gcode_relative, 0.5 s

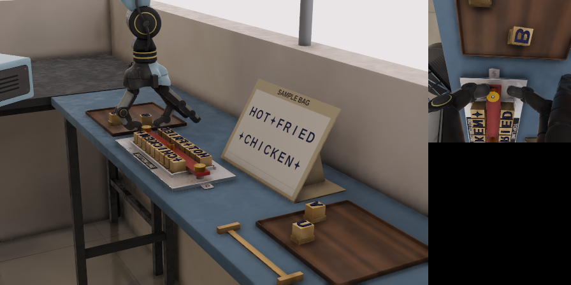R 578 -101 34, 1 -1 -100, 84 -54 2, 31, tips 0 -31 159, 30 122 159, 0 24 160, -30 125 157. Camera -701 -1039 535, 82 47 -33, 50 -87 0

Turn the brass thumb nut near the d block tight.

G91 G1 X-31.4 Y-12.5 Z0.5 A0.0 B0.0 C0.0 S27.9
M100 (thumb) 0.0 -0.8 1.0
M100 (middle) 0.0 0.9 -0.2
